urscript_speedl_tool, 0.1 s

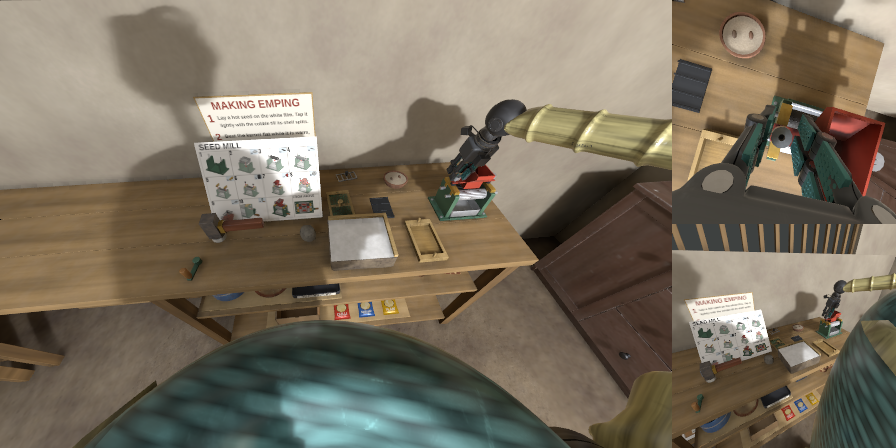R 433 491 652, -3 95 30, 99 0 10, 32. Camera 675, 0 77 64, 100 0 0

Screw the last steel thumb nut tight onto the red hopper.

speedl(in_tool([-0.004, -0.002, 0.008, 0.00, -0.67, -0.01]), a=5)
rq_move(183)
